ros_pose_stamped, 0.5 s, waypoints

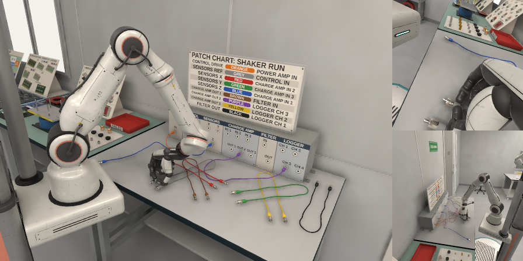R 382 42 -2, -28 2 -96, -7 100 4, 0, tips 25 53 153, 26 81 155, 9 61 98, -14 57 88, -30 57 79. Base. Camera -87 -875 705, 54 74 -41, 82 -58 3
pose: {position: {x: 0.3824, y: 0.0418, z: -0.0020}, orientation: {x: 0.035, y: -0.989, z: -0.016, w: 0.140}}
gripper: {position: 0.0000}
thumb: {thumb_x: 0.0247, thumb_y: 0.0531, thumb_z: 0.1528}
index: {index_x: 0.0260, index_y: 0.0812, index_z: 0.1546}
middle: {middle_x: 0.0091, middle_y: 0.0615, middle_z: 0.0981}
ring: {ring_x: -0.0136, ring_y: 0.0571, ring_z: 0.0878}
little: {little_x: -0.0297, little_y: 0.0566, little_z: 0.0789}
base: {forward: 0.0000, left: 0.0000, turn_left: 0.000}

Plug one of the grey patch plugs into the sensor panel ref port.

pose: {position: {x: 0.3886, y: 0.0465, z: 0.0169}, orientation: {x: -0.009, y: -0.989, z: -0.015, w: 0.146}}
thumb: {thumb_x: 0.0258, thumb_y: 0.0595, thumb_z: 0.1510}
index: {index_x: 0.0273, index_y: 0.0743, index_z: 0.1531}
middle: {middle_x: 0.0092, middle_y: 0.0615, middle_z: 0.0903}
ring: {ring_x: -0.0141, ring_y: 0.0586, ring_z: 0.0802}
little: {little_x: -0.0302, little_y: 0.0587, little_z: 0.0730}
base: {forward: 0.0001, left: 0.0000, turn_left: 0.000}
